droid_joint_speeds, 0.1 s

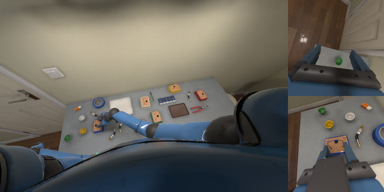R joints -50 21 58 39 -45 -58, 383 308 89, 2 74 -68, 100 -3 0, 50. L joints 70 -6 113 0 -72 -150, 230 629 174, 20 54 -82, 95 9 29, 94. Torso joints 801. Base. Head -11 60. Camera 96 -13 910, 49 -10 -87, -19 -98 0

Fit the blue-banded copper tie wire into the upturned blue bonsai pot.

[0.00, 0.05, -0.19, 0.09, 0.10, -0.13, 0.47, 0.00, 0.00, 0.00, 0.00, 0.00, 0.00, 0.00, 0.000, 0.000, 0.000, 0.00, 0.00, 0.00]
